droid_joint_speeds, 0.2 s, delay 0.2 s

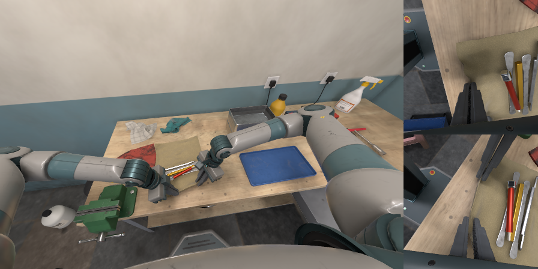R joints 73 34 -105 127 66 -59 -17, 397 -36 934, -8 34 -94, 92 38 6, 10. L joints 69 42 -106 137 -128 62 16, 364 80 931, 2 -35 -94, 100 8 -1, 2. Torso joints 854. Base. Head -8 48. Camera 134 -11 1577, 66 -9 -75, -14 -99 0

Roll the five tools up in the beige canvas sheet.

[-0.09, 0.04, 0.03, 0.08, -0.20, -0.07, 0.30, 0.99, -0.01, 0.01, -0.01, -0.04, 0.04, -0.06, -0.07, 1.00, 0.000, 0.000, 0.000, 0.00, 0.00, 0.00]
